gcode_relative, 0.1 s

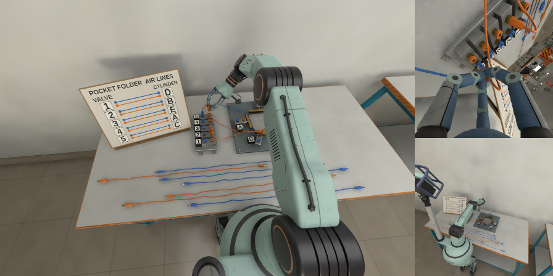R 590 139 911, -31 64 -70, -32 62 71, 1, tips 0 -5 143, 10 2 145, -10 2 145. Base. Head -5 60. Camera 36 204 1551, 50 -4 -87, -9 -100 0

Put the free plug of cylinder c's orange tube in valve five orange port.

G91 G1 X0.0 Y0.0 Z0.0 A0.0 B0.0 C0.0 S0.0
